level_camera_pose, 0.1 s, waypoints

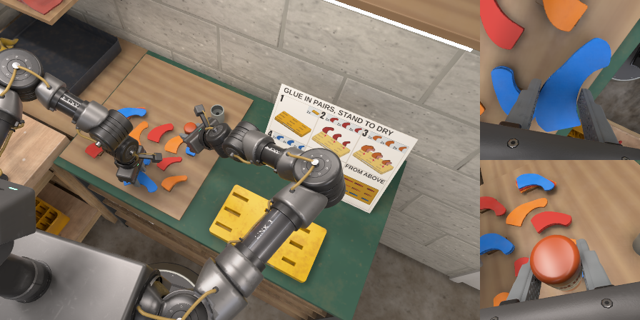R -154 957 572, -56 64 52, 67 0 74, 39. L -316 1041 453, 0 100 0, -21 0 -98, 45. Base. Camera 1116, 1 90 44, 100 -1 0
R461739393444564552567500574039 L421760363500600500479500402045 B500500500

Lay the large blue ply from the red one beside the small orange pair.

R461739393444564552568500573029 L424760361500600500474500404040
